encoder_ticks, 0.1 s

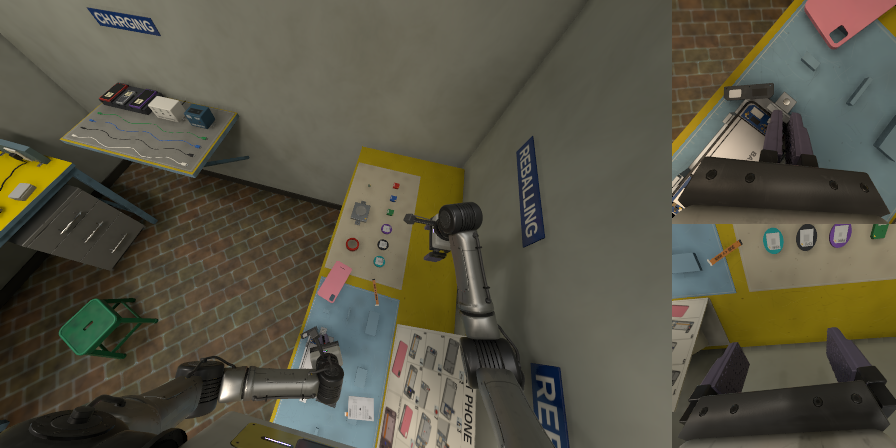R joints 28 16 -20 90 25 -110 109, 537 -224 1140, 1 1 -100, 100 3 1, 94. L joints -1 16 -79 91 -31 -87 -69, 189 49 907, 52 25 -82, 44 -90 0, 8. Torso joints 671. Base. Camera 221 14 1799, 43 10 -90, 22 -98 0
2368,2225,1820,3072,2330,792,3291,94,2040,2228,1145,3087,1690,1059,1259,8,671,0,0,2048

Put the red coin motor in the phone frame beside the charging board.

2368,2225,1820,3072,2330,792,3291,94,2040,2228,1144,3087,1690,1059,1259,16,671,0,0,2048
